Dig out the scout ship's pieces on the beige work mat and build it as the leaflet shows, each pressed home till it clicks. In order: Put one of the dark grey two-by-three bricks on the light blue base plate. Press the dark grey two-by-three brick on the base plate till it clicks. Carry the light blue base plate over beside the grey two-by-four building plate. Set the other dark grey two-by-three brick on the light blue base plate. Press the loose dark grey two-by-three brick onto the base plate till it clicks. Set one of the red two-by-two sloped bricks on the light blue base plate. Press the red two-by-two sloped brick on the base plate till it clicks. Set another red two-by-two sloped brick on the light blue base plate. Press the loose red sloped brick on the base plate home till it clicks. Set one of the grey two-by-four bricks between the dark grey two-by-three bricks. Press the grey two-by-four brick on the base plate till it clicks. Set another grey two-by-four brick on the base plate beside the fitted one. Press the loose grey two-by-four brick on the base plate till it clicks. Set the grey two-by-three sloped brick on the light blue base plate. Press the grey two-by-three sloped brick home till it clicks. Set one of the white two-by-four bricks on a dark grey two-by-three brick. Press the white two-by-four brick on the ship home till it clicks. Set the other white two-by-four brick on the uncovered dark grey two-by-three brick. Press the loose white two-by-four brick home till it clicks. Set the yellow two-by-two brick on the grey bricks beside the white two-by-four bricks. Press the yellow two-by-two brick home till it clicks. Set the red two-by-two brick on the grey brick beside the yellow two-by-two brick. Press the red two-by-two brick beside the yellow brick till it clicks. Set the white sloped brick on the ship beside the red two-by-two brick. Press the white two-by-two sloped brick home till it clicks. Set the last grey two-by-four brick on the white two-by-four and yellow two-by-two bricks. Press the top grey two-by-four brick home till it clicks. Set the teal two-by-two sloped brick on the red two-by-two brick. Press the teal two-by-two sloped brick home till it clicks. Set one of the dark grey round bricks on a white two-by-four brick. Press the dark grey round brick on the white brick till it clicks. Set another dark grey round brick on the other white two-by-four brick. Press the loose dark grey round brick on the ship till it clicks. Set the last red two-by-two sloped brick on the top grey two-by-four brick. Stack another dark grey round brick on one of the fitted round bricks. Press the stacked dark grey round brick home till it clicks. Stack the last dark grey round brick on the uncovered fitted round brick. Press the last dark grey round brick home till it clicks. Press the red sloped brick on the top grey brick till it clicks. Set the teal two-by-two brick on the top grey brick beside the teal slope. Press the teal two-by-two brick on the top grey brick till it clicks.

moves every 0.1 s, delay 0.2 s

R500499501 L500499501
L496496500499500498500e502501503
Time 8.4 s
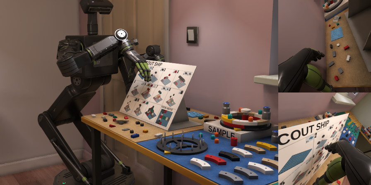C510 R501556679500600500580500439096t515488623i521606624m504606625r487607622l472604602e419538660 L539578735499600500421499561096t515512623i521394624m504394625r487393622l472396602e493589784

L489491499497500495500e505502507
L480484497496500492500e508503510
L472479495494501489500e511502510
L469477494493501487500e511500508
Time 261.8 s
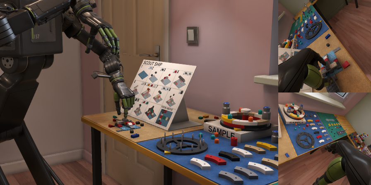C510 R468516564500600500591500458096t515488623i521606624m504606625r487607622l472604602e392499529 L481591634500600500444500583023t515479624i515427626m506456574r490460566l478461560e460534731

L500502501
L500506502
L499511504
L498515506
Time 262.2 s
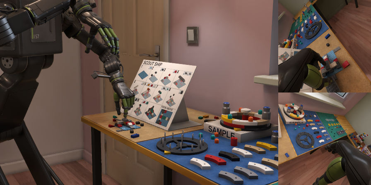C510 R468516564500600500591500458096t515488623i521606624m504606625r487607622l472604602e392499529 L481592634500600500444500583023t515479624i515428625m506456574r490460566l478461560e460534731

L498517508
L498520510
L501520511i499498501
L503518511
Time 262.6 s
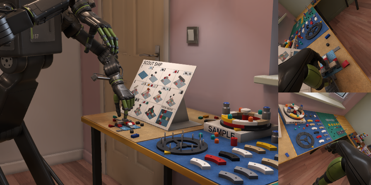C510 R468516564501600500591499458096t515488623i521606624m504606625r487607622l472604602e392499529 L481593634502600496445504583022t515479624i515428624m506456574r490460566l478461560e458535732

L501509506
L498500501i499498502
L497495498
L498492498
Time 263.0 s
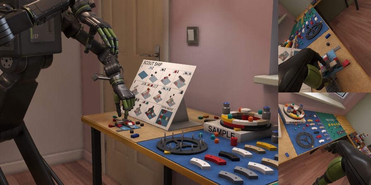C510 R468516564500600500591500458096t515488623i521606624m504606625r487607622l472604602e392499529 L481593635501600498444502583023t515479624i515427625m506456574r490460566l478461560e459534732

L498492499
Li500501499
hold
hold
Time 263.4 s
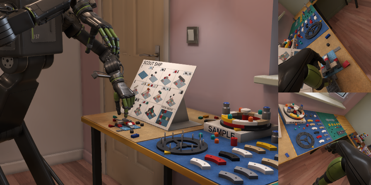C510 R468516564500600500591500458096t515488623i521606624m504606625r487607622l472604602e392499529 L481591634500600500444500583024t515479624i515426626m506456574r490460566l478461560e460534731

L497497511500499500500t500495500i500506500
L492495523500498500500i500505500
L488497537500496500500i500505500
L484501547500495500500t500496500i500504500
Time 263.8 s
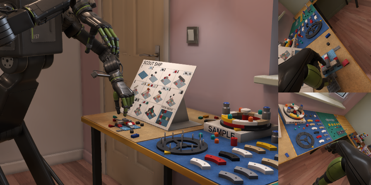C510 R468516564500600500591500458096t515488623i521606624m504606625r487607622l472604602e392499529 L480590639500600500443500582018t515476624i515430625m506456574r490460566l478461560e458533735

L483507551500495500500t500497499i501505499
L484511548500496500500t500498500i500502500
L487513538500497500500t500496499i500505499m500500499
L491512526500498500500t500500501i500499500m499500500
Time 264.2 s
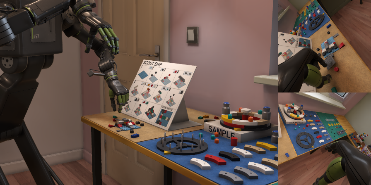C510 R468516565500600500591500458096t515488623i521606624m504606625r487607622l472604602e392499529 L473593660500600500437500578012t515472624i515435625m506456574r490460566l478461560e449524753

L495506513t500496499i500504499
L498501504500499500500t500501501i500498501m500500501
Lt500501500
hold
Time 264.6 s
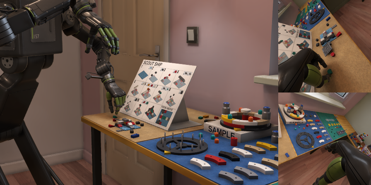C510 R468516565500600500591500458096t515488623i521606624m504606625r487607622l472604602e392499529 L470596667500600500435500576009t515470624i515437625m506456574r490460566l478461560e446521758

hold
hold
L499506500
L499513500500499500500
L499512501
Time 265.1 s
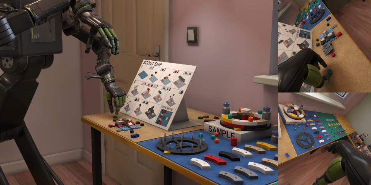C510 R468516565500600500591500458096t515488623i521606624m504606625r487607622l472604602e392499529 L470597667500600500435500576012t515472624i515434626m506456574r490460566l478461560e446522757

L499507500e501503497
L499503500e502501498
L499501500e501501499
Le500501499
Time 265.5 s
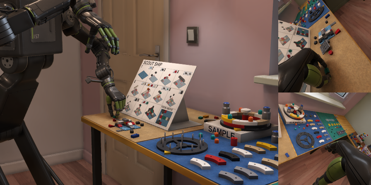C510 R468516565500600500591500458096t515488623i521606624m504606625r487607622l472604602e392499529 L470601667500600500435500576011t515472624i515435626m506456574r490460566l478461560e445524756

hold
Lt500495500i500505500
hold
Li500506500
Lt500496500i501507499
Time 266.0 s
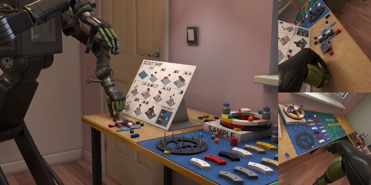C510 R468516564500600500591500458096t515488623i521606624m504606625r487607622l472604602e392499529 L470601667500600499435500576007t515469624i515437626m506456575r490460566l478461560e445524756

Lt500496500i501508499
L498501502t500498500i501505499
Lt501493498i502510497m500500498r500500498l501500499
Lt501487496i502514495m500500497r500500497l501500497
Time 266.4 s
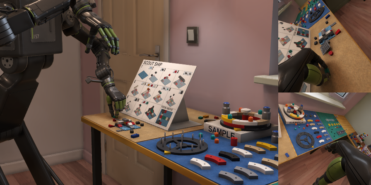C510 R468516564500600500591500458096t515488623i521606624m504606625r487607622l472604602e392499529 L470600666500600499435501576005t515467625i515440626m506456575r490460566l478461560e445524756

Lt501485495i502515494
Lt502484495i503516495m500500497r500500497l501499497
Lm500500497r500500497l501499497
Lt502485495m500500497
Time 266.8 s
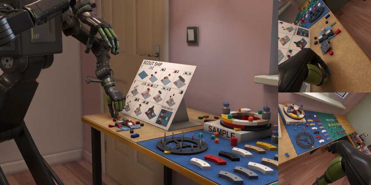C510 R468516565500600500591500458096t515488623i521606624m504606625r487607622l472604602e392499529 L470601667500600500435500576003t515467624i516441626m506456572r490460563l479461557e445524756

Lm500500497r500500497l500500498
L498500500i501515494m500500497l500500498
L498494500
L498488500m500500497r500499498l500499498
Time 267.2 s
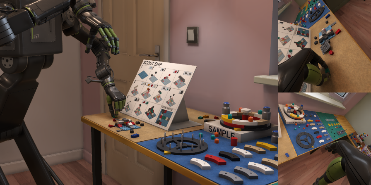C510 R468516565500600500591500458096t515488623i521606624m504606625r487607622l472604602e392499529 L470600667500600500435500576003t515467624i517441626m506456568r490460559l479460554e445523756

L500488497501504500500
L502491493501508500500
L504492488500513500500m500499498r500499499l500499499
L505492485500516500500
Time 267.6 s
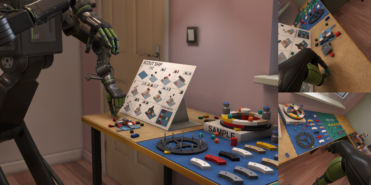C510 R468516565500600500591500458096t515488623i521606624m504606625r487607622l472604602e392499529 L471596665500600501439499579003t515467624i516442626m507456565r490459558l479459552e447521756

L505492484500518500500
L505492483500519500500m500500499r499499499
L505492483500518500500
L505493484500518500500
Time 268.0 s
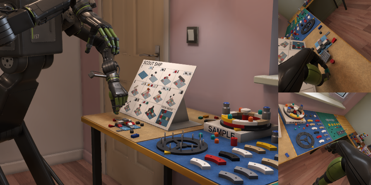C510 R468516565500600500591500458096t515488623i521606624m504606625r487607622l472604602e392499529 L473593658500600501462499592004t515467624i516442626m507455563r490458557l478458551e454519752

L505494484500518500500
L505494484500519500500e519493482
L505494484500519500500e519493481
L505495483500518500500e517496480
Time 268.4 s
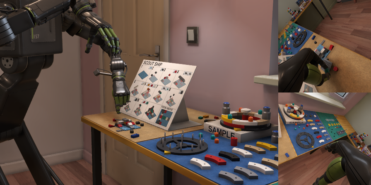C510 R468516565500600500591500458096t515488623i521606624m504606625r487607622l472604602e392499529 L476591651500600501488499599004t515467624i516442626m507455563r490458556l478458551e462517745

L505496483500518500500
L505496484500518500500
L505497484500519500500
L505498484500519500500
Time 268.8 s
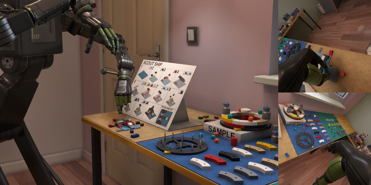C510 R468516564500600500591500458096t515488623i521606624m504606625r487607622l472604602e392499529 L479590644500600501515499599004t515467624i516442626m507455563r490458556l478458551e469516736

L506498483499518500500
L505498484500518500500
L505499484500518500500
L506500484500518500500
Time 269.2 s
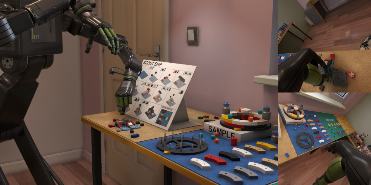C510 R468516564500600500591500458096t515488623i521606624m504606625r487607622l472604602e392499529 L482589637500600500542500591004t515467624i516442626m507455563r490458556l478458551e473518726

L506500484500519500500
L505500483500519500500
L505502483500518500500
L505502485500517500500
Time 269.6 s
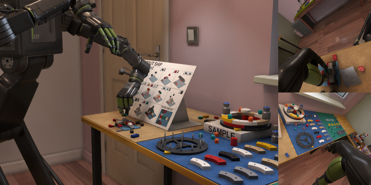C510 R468516564500600500591500458096t515488623i521606624m504606625r487607622l472604602e392499529 L485590629500600500565500576004t515467624i516442626m507455563r490458556l478458551e476520712

L505502488500514499500
L503502491500510499500
L501501496500506500500
hold
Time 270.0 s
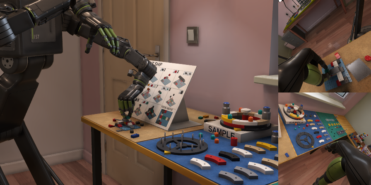C510 R468516564500600500591500458096t515488623i521606624m504606625r487607622l472604602e392499529 L487591624500600500580500560004t515467624i516442626m507455563r490458556l478458551e476521699

hold
hold
L501499502499502500500
L502500502499503501500t503484495i502514495r500499499
L500503502
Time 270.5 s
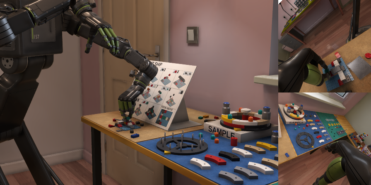C510 R468516564500600500591500458096t515488623i521606624m504606625r487607622l472604602e392499529 L487591623500600500581500558004t515467624i516442626m507455563r490458556l478458551e476521698

L499506501500501501500e499500494
L499505501
L499503502
L498503503
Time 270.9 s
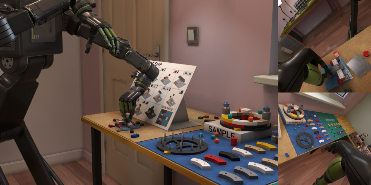C510 R468516564500600500591500458096t515488623i521606624m504606625r487607622l472604602e392499529 L488593624498600499583502556004t516467624i516441626m507455563r490457556l478458551e476522696

L499503503
hold
hold
hold
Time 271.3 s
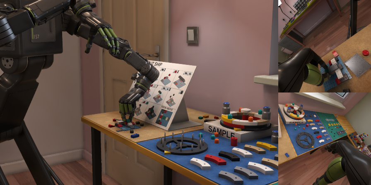C510 R468516564500600500591500458096t515488623i521606624m504606625r487607622l472604602e392499529 L488595624498600499583502556004t516467624i516441626m507455563r490457556l478458551e476522696

L499500501
L499501501
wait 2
L499500501t501488496i502511496
L499499501t500496499i500504499
Lt500501500i500499500
L499499501t500503500i499497500
L499497501t500505500i499495500
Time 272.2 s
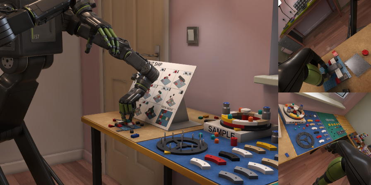C510 R468516564500600500591500458096t515488623i521606624m504606625r487607622l472604602e392499529 L488595624498600499583502556005t516468625i515440626m507455563r490457556l478458551e476522696

L499495501
L499492501500500499500t500501500m500500502r500501502l500501501
L500492501500500498500m500502504r500501504l500501504
L507493504i500500499m500503506l500501503
